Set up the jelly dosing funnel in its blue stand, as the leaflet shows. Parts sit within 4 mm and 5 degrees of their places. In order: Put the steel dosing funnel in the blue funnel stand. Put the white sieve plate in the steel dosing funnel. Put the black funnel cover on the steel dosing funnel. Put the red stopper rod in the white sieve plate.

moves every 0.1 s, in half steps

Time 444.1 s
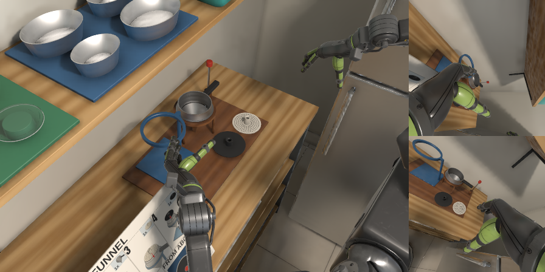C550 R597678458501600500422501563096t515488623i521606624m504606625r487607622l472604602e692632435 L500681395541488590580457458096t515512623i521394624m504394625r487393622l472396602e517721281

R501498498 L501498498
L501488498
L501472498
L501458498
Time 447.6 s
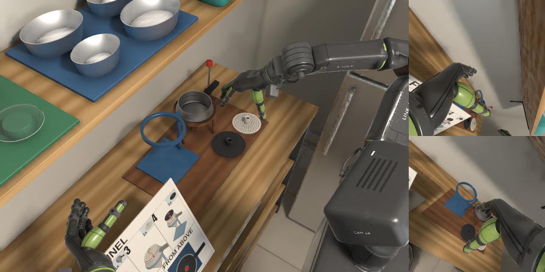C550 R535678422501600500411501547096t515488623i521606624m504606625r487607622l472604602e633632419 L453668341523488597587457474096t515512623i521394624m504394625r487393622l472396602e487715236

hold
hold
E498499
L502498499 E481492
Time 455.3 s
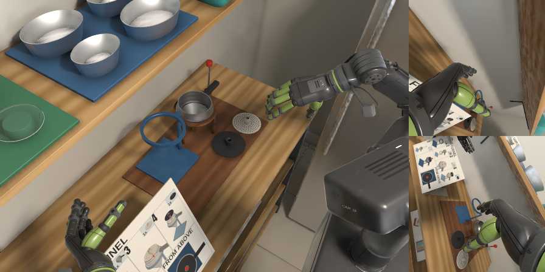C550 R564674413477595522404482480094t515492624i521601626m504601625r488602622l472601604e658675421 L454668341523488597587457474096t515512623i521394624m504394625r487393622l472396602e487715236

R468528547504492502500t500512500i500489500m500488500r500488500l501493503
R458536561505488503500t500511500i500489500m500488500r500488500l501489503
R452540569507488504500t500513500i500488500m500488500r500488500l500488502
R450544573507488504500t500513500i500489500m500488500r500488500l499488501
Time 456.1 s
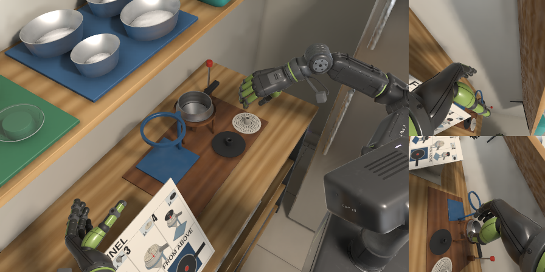C550 R544692442470592525409480462038t515520624i521573626m504573625r488573622l472575609e648676428 L454668341523488597587457475096t515512623i521394624m504394625r487393622l472396602e487715236

R451542574507488504500t500500499i500498500m500499500l500499500
R451542571507488504500t500507499i500495499m500498499
R452542569507488504500t500501500i500499500m500499500
R451542571509488505500t500506499i500497499m500498499
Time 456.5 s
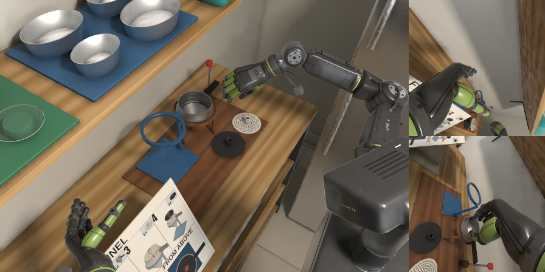C550 R532702459465590526414480453032t515523624i521569625m504571625r488572622l472574609e637679435 L454668341523488597587457475096t515512623i521394624m504394625r487393622l472396602e487715236

R451542571507488504500t500499500i500502500m500500501
R451540571507488504500m500501500
R455538567507488504500
R458536561507488504500t500499501e428516516
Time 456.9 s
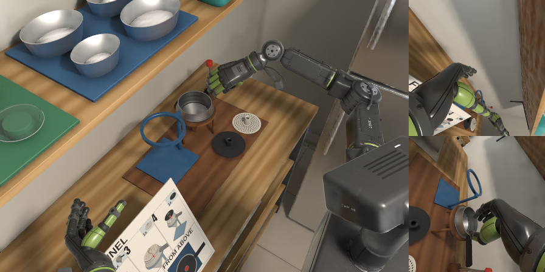C550 R521711475460588526420480444033t515523624i521571625m504571625r488572622l472574609e621684441 L454668341523488597587457475096t515512623i521394624m504394625r487393622l472396602e487715236

R467528548505492503500
R479516532505494503500
R490508515
hold
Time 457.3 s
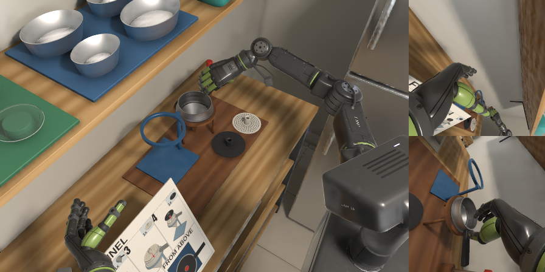C550 R515716483457587526423480439034t515523625i521571625m504572625r488572622l472574609e611686442 L454668341523488597587457475096t515512623i521394624m504394625r487393622l472396602e487715236

hold
hold
hold
R501516494t500504500i500498500m500497500r500496500l500496500
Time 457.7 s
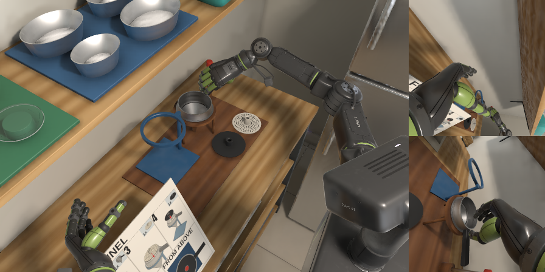C550 R515716483457587526423481439034t515523625i521571625m504572625r488572622l472574609e611686442 L454668341523488597587457475096t515512623i521394624m504394625r487393622l472396602e487715236

R502534492501500498500t500506500i500496500m500496500r500495500l500495500
R503540495m500496500r500495500l500495500
R502538496t500505500i500496500m500496500r500495500l500495500
R500534496t500505500i500496500m500496500r500495500l500495500
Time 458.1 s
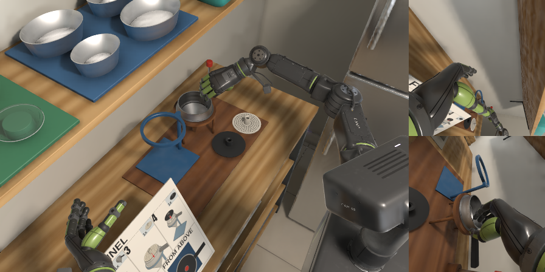C550 R516725483458587527423482439023t515529625i521567625m504567625r488566622l472568609e612689442 L454668341523488597587457474096t515512623i521394624m504394625r487393622l472396602e487715236

R499528497i500496500m500496500r500495500l500495500
R501514498t500505500i500496500m500496500r500495500l500495500
Rt500505500i500496500m500496500r500495500l500495500
Rt500500499i500496500m500496500r500494500l500495500
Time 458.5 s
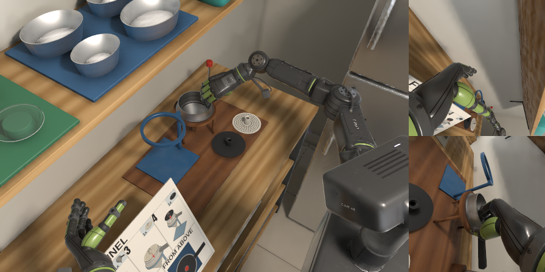C550 R516729483458587527423481439014t515533625i521562625m504562625r488560622l472562609e612690442 L454668341523488597587457474096t515512623i521394624m504394625r487393622l472396602e487715236

R500498496t500499499i500496500m500496500r500499500l500495500
Ri500496500m500496500r500500499l501495500
R501498498i500496500m500495500l501495500
Ri500495500m500495500l500496500
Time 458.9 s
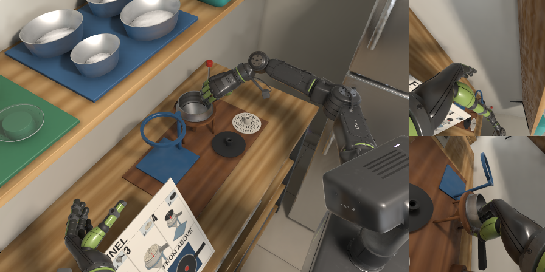C550 R515729483458587527423481439009t515533624i521557625m504557625r487559622l473555609e612690442 L454668341523488597587457474096t515512623i521394624m504394625r487393622l472396602e487715236

Ri500498500m500495500
Ri500501500m500495500l500499500
Rt501507498i500496498m500499499r500499500l500499500
Rt502519494i499490496m500497497r500498499
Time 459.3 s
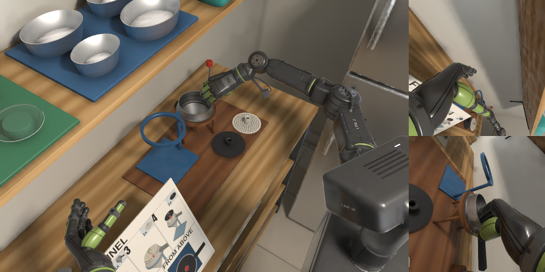C550 R515729483458587527423481439006t515534624i521555625m504553626r487559621l472553609e612690442 L454668341523488597587457474096t515512623i521394624m504394625r487393622l472396602e487715236

Rt503529487i499484493m501493495r501496499l500499500
Rt503527487i499483493
Rt503527487i499482492m501491496l500499500
Ri497481491m500490495r500497499l500498500
